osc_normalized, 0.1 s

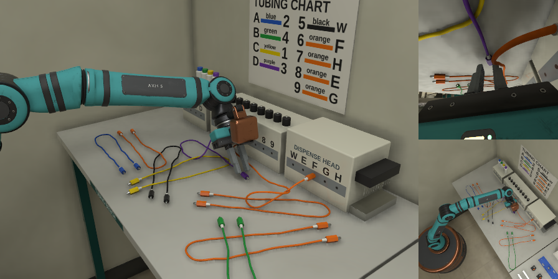R 866 -433 879, -16 -57 -80, 96 -27 0, 18. Camera 196 -1045 1384, 61 68 -42, 73 -68 -3

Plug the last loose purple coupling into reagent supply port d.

[0.001, 0.003, -0.018, 0.000, 0.000, 0.000, 0.67]
